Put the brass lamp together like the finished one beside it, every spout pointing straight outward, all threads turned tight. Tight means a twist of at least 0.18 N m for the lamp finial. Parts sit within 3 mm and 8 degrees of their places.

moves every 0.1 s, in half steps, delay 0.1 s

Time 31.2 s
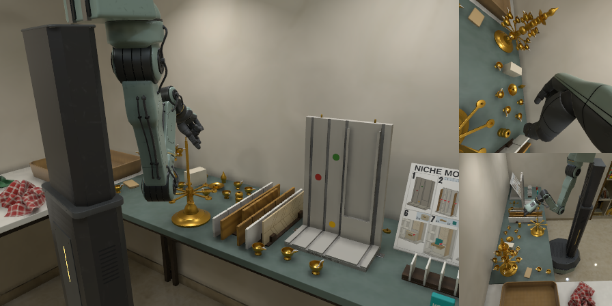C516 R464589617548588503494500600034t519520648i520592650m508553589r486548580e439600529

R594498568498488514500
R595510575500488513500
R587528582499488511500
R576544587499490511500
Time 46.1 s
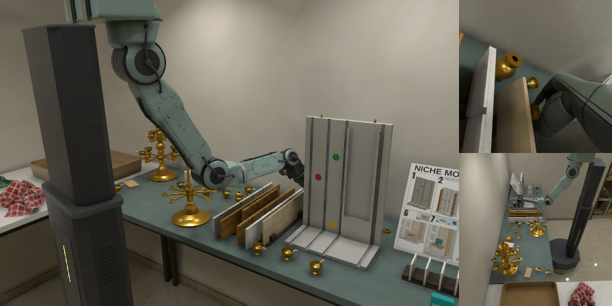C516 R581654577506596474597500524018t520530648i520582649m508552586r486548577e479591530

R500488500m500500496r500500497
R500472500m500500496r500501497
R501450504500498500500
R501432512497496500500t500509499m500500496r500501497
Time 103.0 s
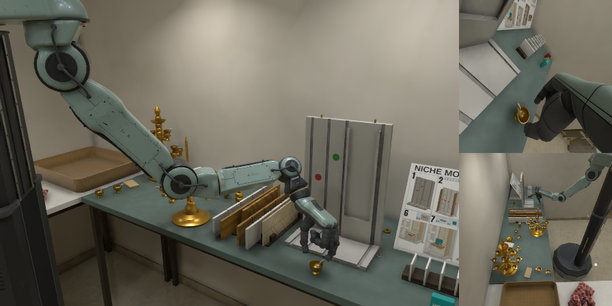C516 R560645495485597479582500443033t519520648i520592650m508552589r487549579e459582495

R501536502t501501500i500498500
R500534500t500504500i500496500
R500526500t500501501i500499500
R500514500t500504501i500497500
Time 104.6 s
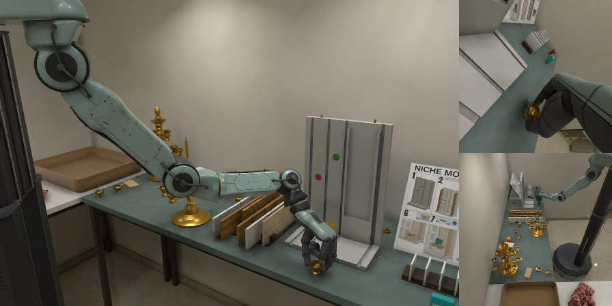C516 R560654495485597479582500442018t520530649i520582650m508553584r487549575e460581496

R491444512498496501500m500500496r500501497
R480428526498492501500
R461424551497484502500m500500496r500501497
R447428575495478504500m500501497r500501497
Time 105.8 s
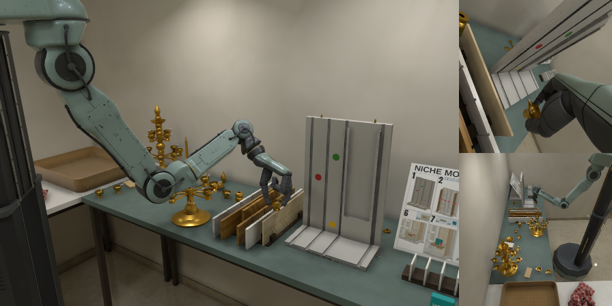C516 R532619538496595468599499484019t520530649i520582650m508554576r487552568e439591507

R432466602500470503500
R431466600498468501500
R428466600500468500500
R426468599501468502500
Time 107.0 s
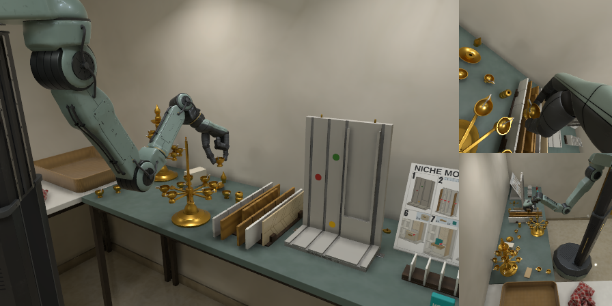C516 R481600600520595475580499560019t520530649i520582650m508554576r487552568e420590524

R385516535504452505500
R381524520504452505500
R384538502502454506500
R390548487502456506500
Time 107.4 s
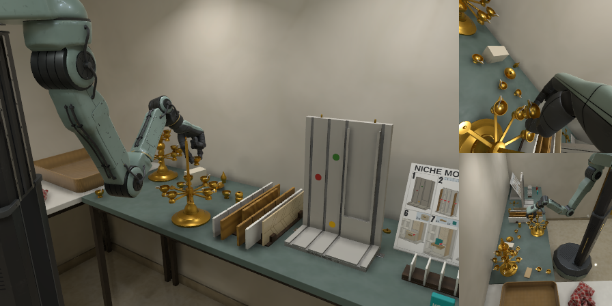C516 R456603609525596485553499585019t520530649i520582650m508554576r487552568e411594519

R407558479502464506500
R430560476501474504500
R458552482501484504500
R480540490
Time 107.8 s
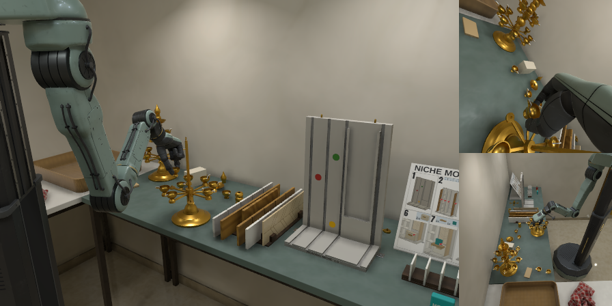C516 R436615606526596493528499596019t520530649i520582650m508554576r487552568e404600505

R495524497501498502500
hold
R502500499
hold
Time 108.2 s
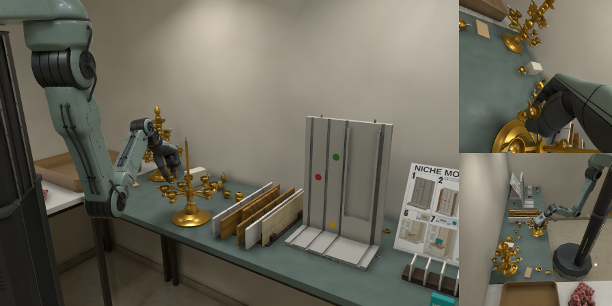C516 R433620605525597495525499597019t520530649i520582650m508554576r487552568e403601501

hold
R500504500497500500500
R501508502497502500500
R501508502499502498500
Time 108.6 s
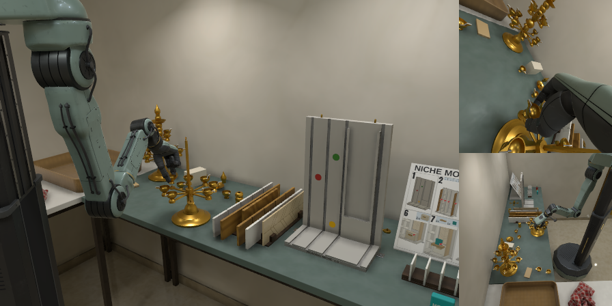C516 R433621604525597494525500597019t520530649i520582650m508554576r487552568e403601501

R502510499499502498500
R502510499
R500508500
R500508500
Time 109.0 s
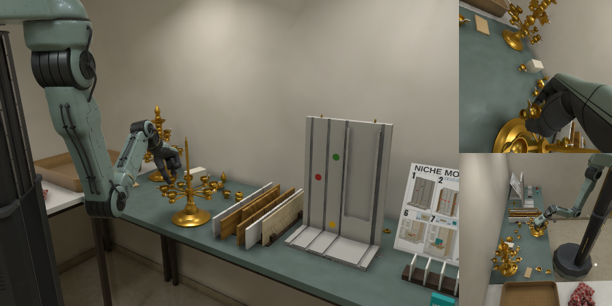C516 R434623605525596493526501596019t520530649i520582650m508554576r487552568e403601501

R500510500
R500510500
R500508500
R500504500
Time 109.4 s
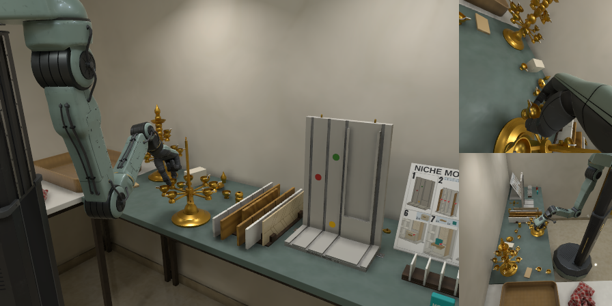C516 R434625605525596493526501596019t520530649i520582650m508554576r487552568e403601500

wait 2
R500500500t500506499i501494499
R500498500t500501500i500499500
Rt500499500i500501500
hold
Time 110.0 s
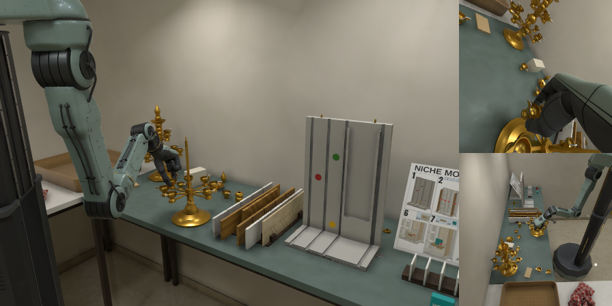C516 R434625605525596493526501596020t520529649i520582650m508554576r487552568e403601500

Rt500499500i500501500
Rt500499500i500501500
Rt500495500i499505500m500500501r500500501
Rt500493500i499507500m500499506r500498505
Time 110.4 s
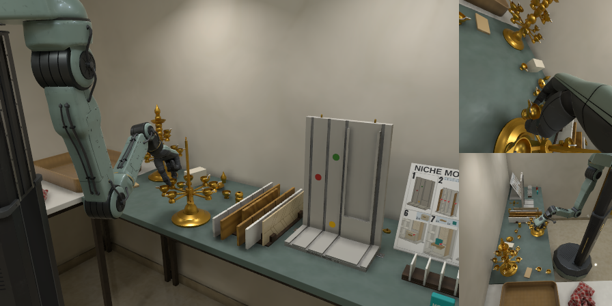C516 R434625605525596493526501596022t519528649i520584650m508554576r487552568e403601500

Rt500495500i500505500m500500507r500497508
Rm500500507r500497508
Rm499500507r500499507
Rm499499506
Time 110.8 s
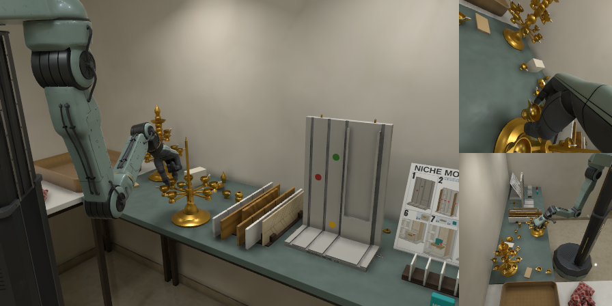C516 R434625605525596493526501596030t519522649i520590650m508553584r487548576e403601500

R500496500r500500503
R500484500t500498500i500502500m500500502
R500466500t500499500i500501500
R499446506499500498500t500496500i500504500
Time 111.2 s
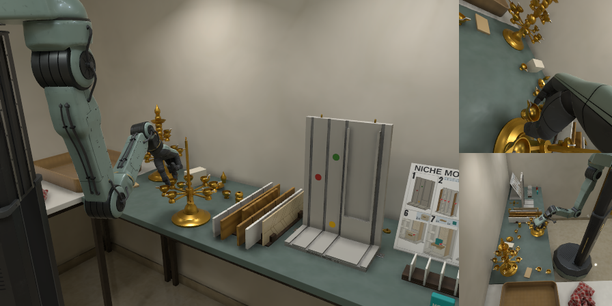C516 R434624605525596493526500596031t519521649i520591650m508552589r487548579e403601501

R498436514499498498500t500496500i500504500m500500501
R496444544498492494500
R494460576497484490500
R492484603497478487500
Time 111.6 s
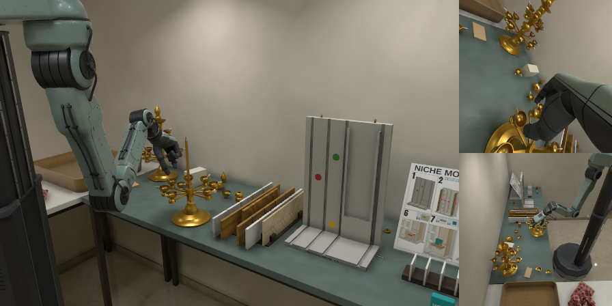C516 R433611609528596493524500597037t519517649i520595650m508552590r487548580e404598509

R492508616498474484500
R492534616499472483500
R493554607502470483500
R496568592503468485500
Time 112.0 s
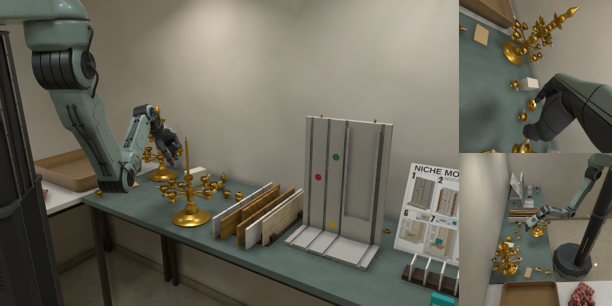C516 R432614637541591497503502600038t519517649i520595650m508552590r487548580e405589529

R498576581504468486500
R497580574507468487500
R496576569507468489500
R497570561507470492500
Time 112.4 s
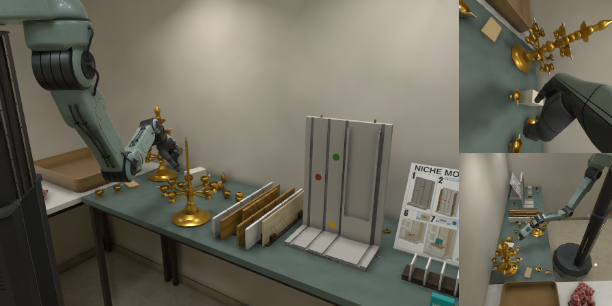C516 R432628653549587507482502598038t519517649i520595650m508552590r487548580e405585535

R498560555507474492500
R496552547507478492500
R497538535506482495500
R499526521503488498500
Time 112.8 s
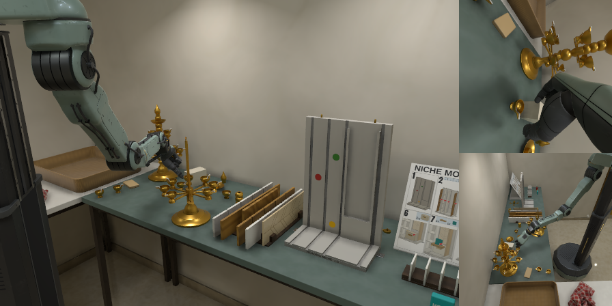C516 R432641667553583519464501593038t519517649i520595650m508552590r487548580e407578544

R499512508
hold
hold
R500498500501500502500
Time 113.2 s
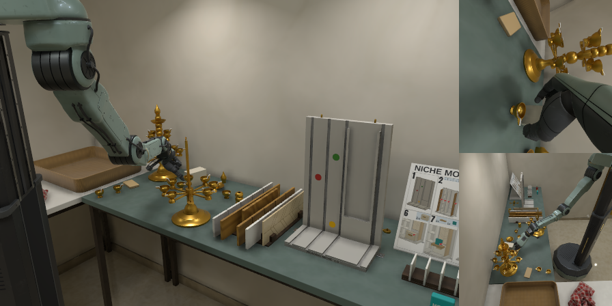C516 R431644670553582523459501591038t519517649i520595650m508552590r487548580e408575547

hold
hold
R500512500
R500524500
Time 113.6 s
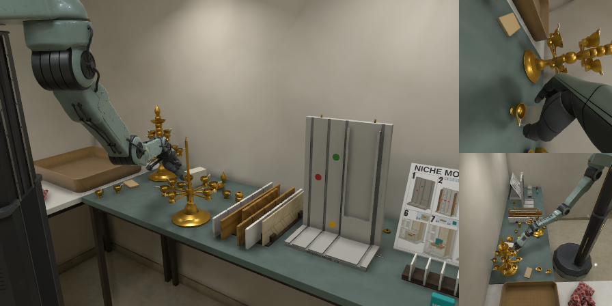C516 R431644670552582523459500591038t519517649i520595650m508552590r487548580e408575547

R500532500
R500536500t501503500i500498500
R500534500
R500526500t500507499i500494499m500500498r500500498
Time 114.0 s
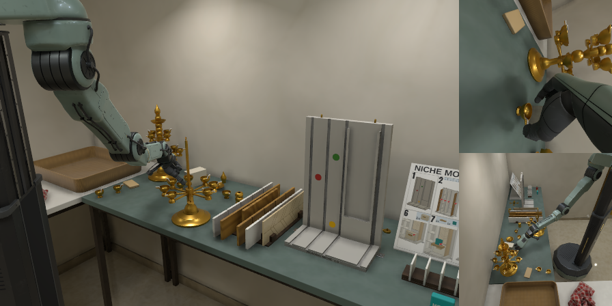C516 R431651670552582523459500591037t519517649i520595650m508552590r487548580e408573550

R499516498t500503500i500497500m500500499r500500501
Rt500505500i500495500m500500501r500500501
R500500500t500507500i500494500m500500501r500500501
Rt500510500i500490500
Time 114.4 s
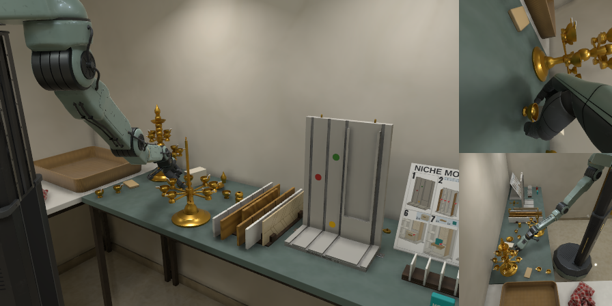C516 R431654670552582523459500591030t520523649i520591650m508552589r487548580e408570552

R500500500t500511500i501489500
Rt500507500
Rt500501499i500497499m500500499r500500499
Rt500505498i500494498m500500497r500500497
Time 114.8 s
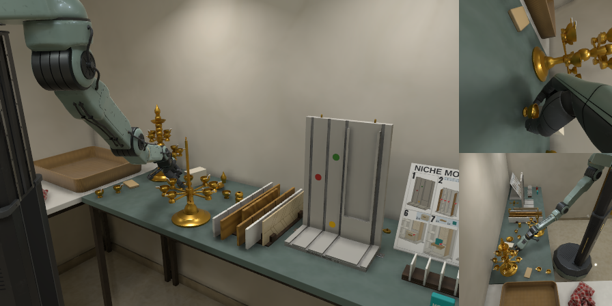C516 R431654670552582524459500591020t520529650i520584651m508552589r487548580e408570552

Rt501507498i501493498m500500496r500500496
Rt501511498i501490498m500500496
Rm500500496r500500496
Rm500500496
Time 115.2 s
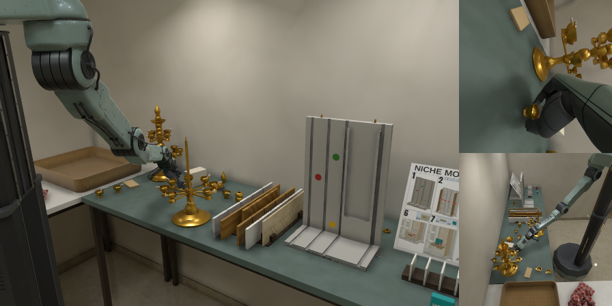C516 R431655670552582523459500591019t520529649i520583650m508552586r487548576e408570552

R500496500i501490498m500500496r500500497
R500482500t501511498m500500496r500501497
R500466497m500500496r500501497
R501450494m500500496r500501497
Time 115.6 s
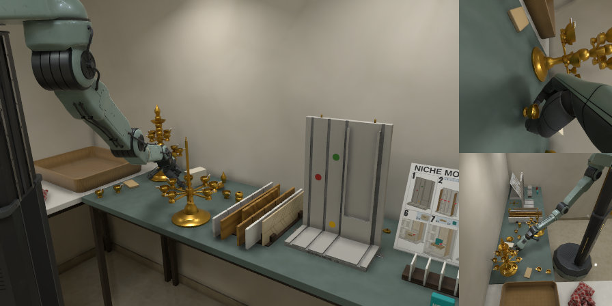C516 R431653670552582523459500591019t520530649i520583650m508552581r487549572e408571551

R501442489
R503440478500502500500m500501498r500501498
R504444466500506497500
R505448455500506497500
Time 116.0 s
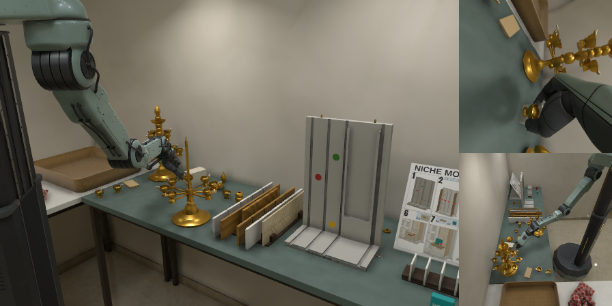C516 R431641667552582523459500591019t520530649i520583650m508553577r487550569e407579543

R506450447500506497500m500501499r500502499
R509450437500508497500
R509452427499510498500
R510454419499512498500
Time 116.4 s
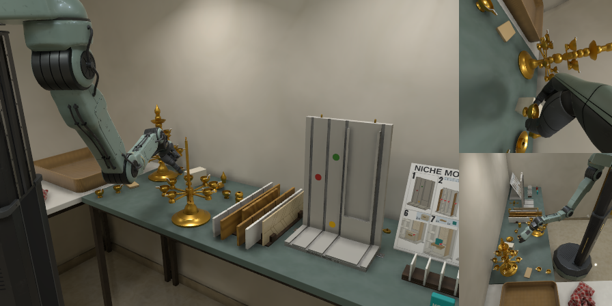C516 R433629655555581522463499593020t520530649i520583650m508554576r487552568e406588531

R511454407500514497500
R512454399500516497500
R511458392499518496500
R512462386499518496500
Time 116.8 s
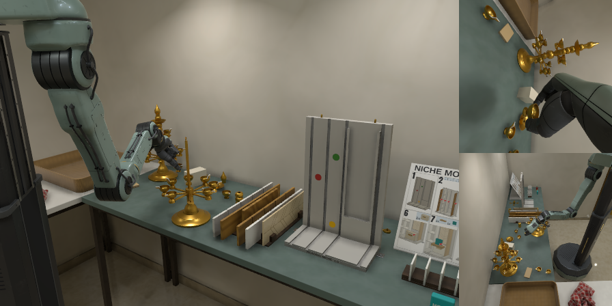C516 R435619635557580518472499596020t520530649i520583650m508554575r487552568e404596516

R512464383499520496500
R512468383498522497500
R512474383498522497500
R514478382499524496500
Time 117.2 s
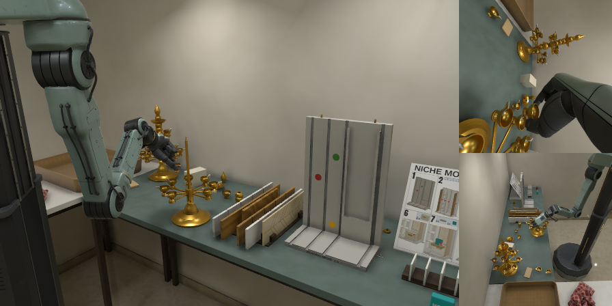C516 R437611609561579510486499599020t520530649i520583650m508554575r487552568e402602498

R514484379499526496500
R516490381498528497500
R520500383497532500500
R525512393497534500500
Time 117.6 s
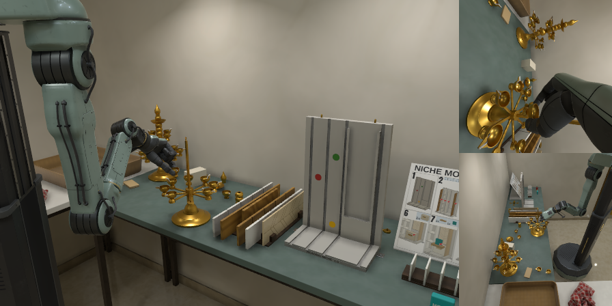C516 R439607582563578499503498600020t520530649i520583650m508554575r487552568e400604479

R534526420498534501500
R543540451500532503500
R553550486501528504500
R556550512502520506500
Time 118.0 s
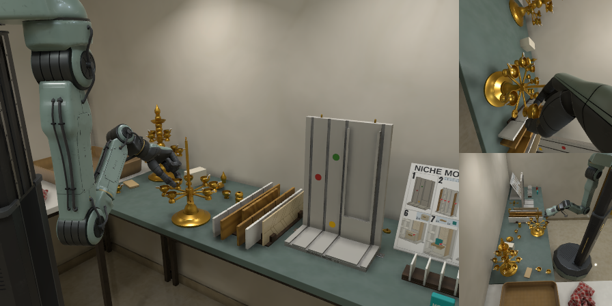C516 R446612563559579484527498596020t520530649i520583650m508554575r487552568e398603467

R546538520502512506500
R532524515502504503500
R516512508
hold
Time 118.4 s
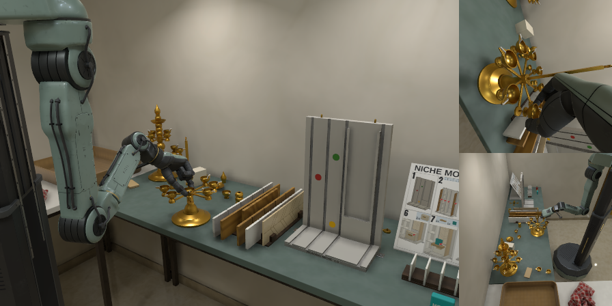C516 R456620566554582480537498593020t520530649i520583650m508554575r487552568e398604471

hold
hold
R501500502500502500500
R498504501500504500500
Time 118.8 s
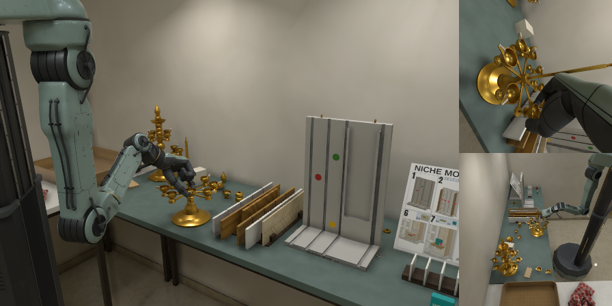C516 R456621566554582480537498593020t520530649i520583650m508554575r487552568e398604471

R497506500500506500500
R497508500500506500500
R498510501498506501500
R500510500
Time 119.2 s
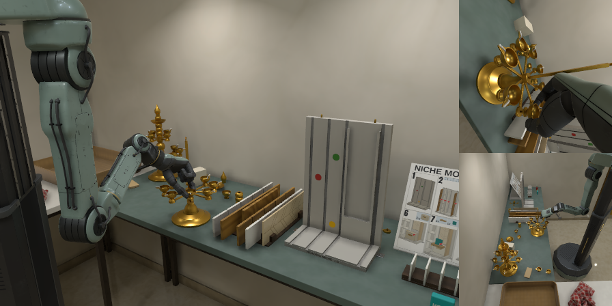C516 R456622566553582478541498591020t520530649i520583650m508554575r487552568e398604471

R500508500
R500508500
R500508500
R500510500
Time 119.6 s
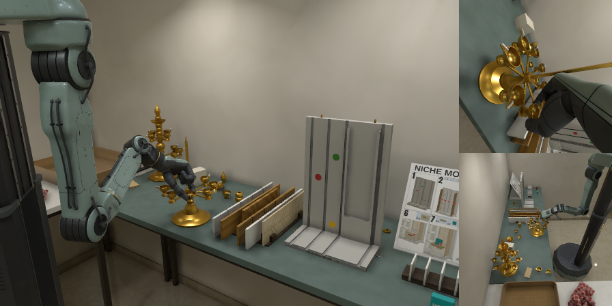C516 R456624566552582477542499591020t520530649i520583650m508554575r487552568e398604471

R500508500
R500504500
hold
hold
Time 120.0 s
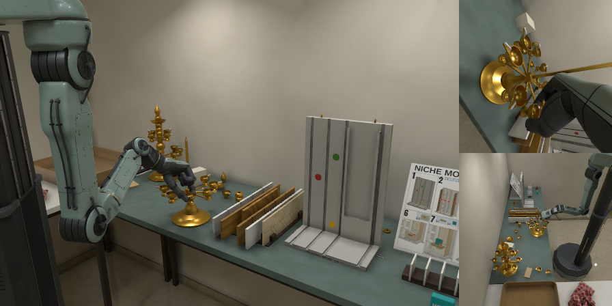C516 R456626566552582477542499591020t520530649i520583650m508554575r487552568e398604471

R500500500t500507499i501492499
Rt500502500i500498500
R500498500t500499500i500501500
hold
Rt500499500i500501500
Rt500499500i500501500
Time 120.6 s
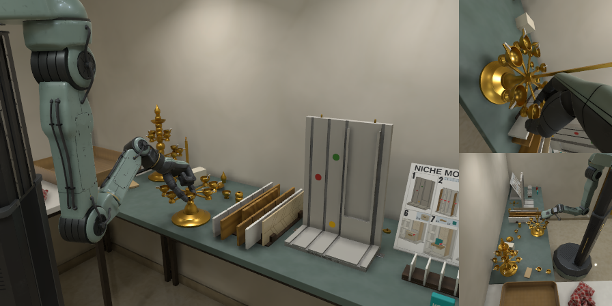C516 R456625566552582477542499591023t520528649i520585650m508554575r487552568e398604471

Rt500497500i500503500
Rt500494500i500506500m500499505r500498504
Ri500504500m500499507r500497507
Rm500500507r500497508
R500498500t500499500i500499500m500500507r500499507
R500484500t500497500i500502500m500500506r500499505
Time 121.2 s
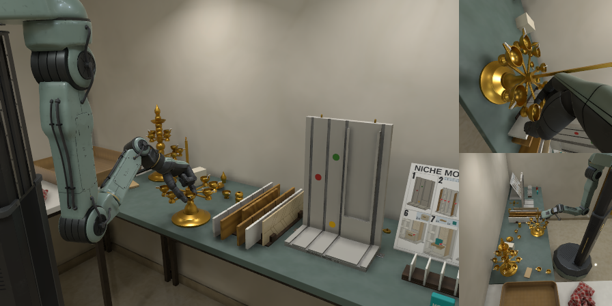C516 R456625566552582477542499591030t519523649i520590650m508553582r487549574e398604471

R500470500t500498500m500499506
R499460498m500500503r500500502
R502456496m500500502
R508452484m500500501
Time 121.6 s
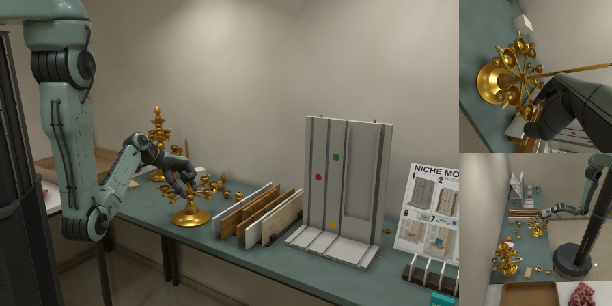C516 R456620566552582477542499591033t519521649i520592650m508553589r487548579e399604473

R521452468500502500500t500503500i500497500
R547456453501508504500
R574462445502514506500t500506499i500494499m500500499r500500499
R588474446503518508500t500502500i500497500m500500501r500499500
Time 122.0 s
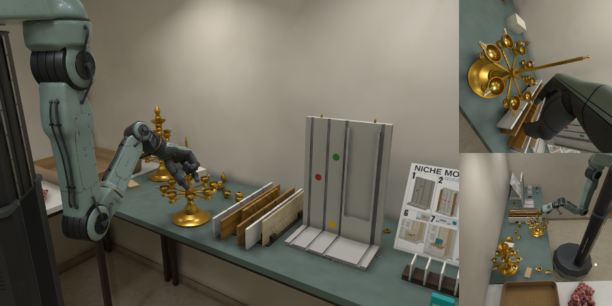C516 R463608558550583476545499589029t519523649i520590650m508553589r487549580e399604475

R594486451503520508500t500503499i500496499m500500499r500500499
R599496455505522509500t500499500i500501500m500500501r500500501
R602500455506522511500i500501500
R604502454506522511500i500501500
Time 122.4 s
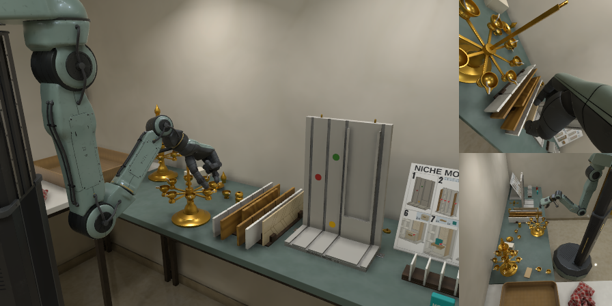C516 R481606548541587473557499582025t520526648i520586650m508552589r487548579e402604480

R607506451507522509500
R608508450510522510500
R609506447510520510500
R603504447509516508500
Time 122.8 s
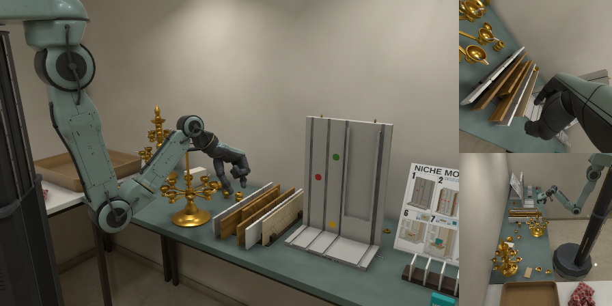C516 R504607537528592473569500572026t519524648i520587650m508552590r487549580e413603486

R591504451508512507500
R573502460505508503500
R550502473
R529502485
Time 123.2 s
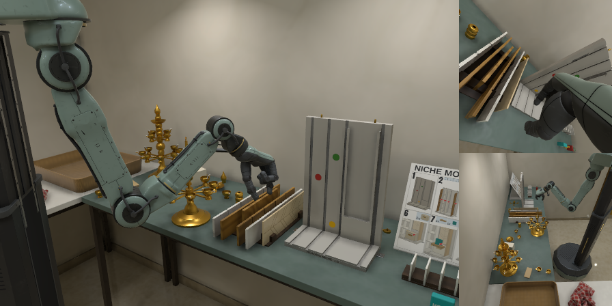C516 R523608526520595476576500565026t519524648i520587650m508552590r487549580e426600488

R513500494
R503500500500500500500
hold
hold
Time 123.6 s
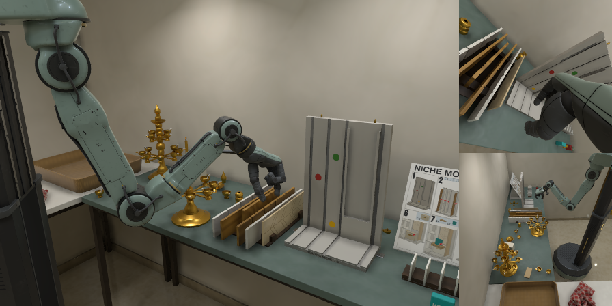C516 R527608524520595476576500565026t519524648i520587650m508552590r487549580e429599488

B501500502
B505500509
B511500520
B517500528
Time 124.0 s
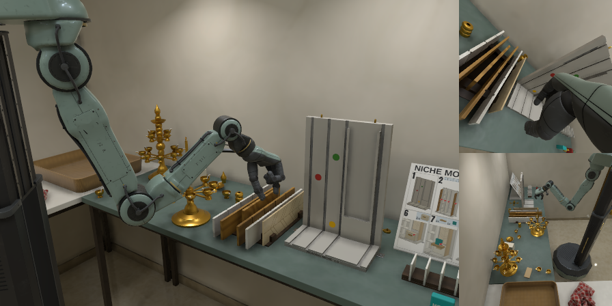C516 R526608528521595477574500567026t519524648i520587650m508552590r487549580e429599489

B522500533
R502502503 B526501540
B529501545
B531501548
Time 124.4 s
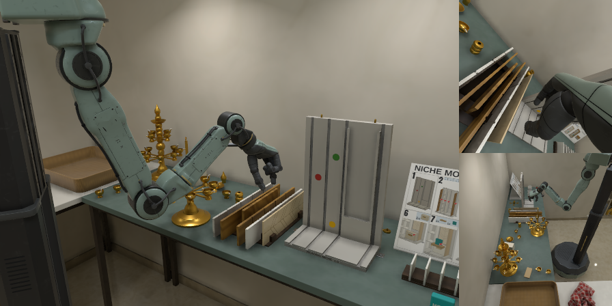C516 R527608555524595481562500578026t519524648i520587650m508552590r487549580e438599501

R498500501 B532500550
B532500552
B531500552
B528500549
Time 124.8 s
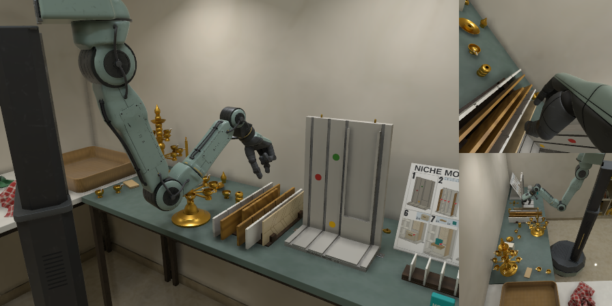C516 R525608580527595484549500587026t519524648i520587650m508552590r487549580e444599511

B524500543
B520500536
B515499527
R500498497 B508499516
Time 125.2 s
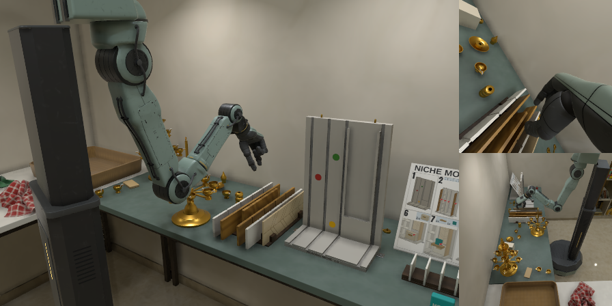C516 R521608601529595488538500592026t519524648i520587650m508552590r487549580e449599523

R502498496
hold
hold
hold
